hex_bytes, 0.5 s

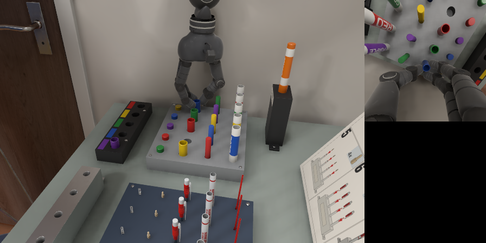R 38 384 699, -4 100 -3, -98 -4 -17, 5, tips 0 -16 176, 15 17 179, -15 6 176. Camera 418, 0 55 84, 100 1 0

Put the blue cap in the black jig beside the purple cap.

84B8D2625800800800FFF8008008008007F07F3800800800
